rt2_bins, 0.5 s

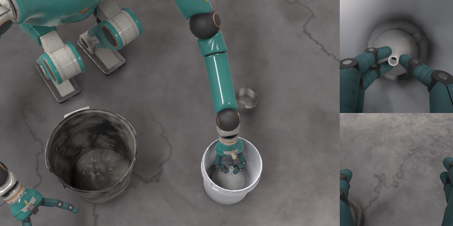R 600 -402 334, 74 21 -64, 28 -96 1, 126, tips 0 -75 146, 12 74 147, -12 74 147. L 700 167 110, 34 -12 -93, -40 -91 -3, 8, tips 0 12 145, 12 -15 147, -12 -12 146. Camera 1061 -366 1829, -34 26 -90, 60 80 1

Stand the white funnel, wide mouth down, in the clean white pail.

0 128 128 128 128 128 128 0 128 128 128 128 128 128 128 128 128 129 128 148 121 115 134 159 128 147 128 128 110 128 128 110 129
